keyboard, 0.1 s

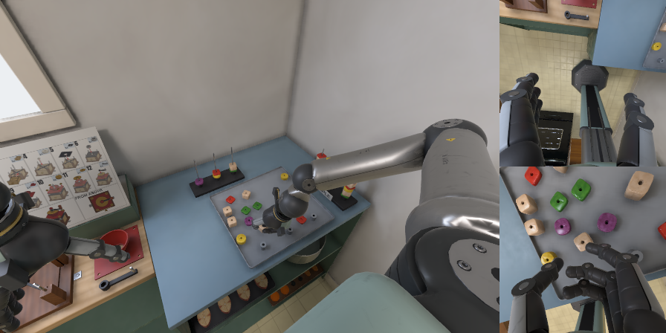R 63 656 416, -22 93 30, 97 18 17, 7, tips 0 -40 145, 23 13 147, 0 -15 123, -23 -20 110. L -290 364 131, 0 100 0, 85 0 53, 126, tips 0 76 145, 23 -74 147, 0 -74 147, -23 -74 147. Base. Head -32 42. Camera 729, 0 67 74, 100 0 0

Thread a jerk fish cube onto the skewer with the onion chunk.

-
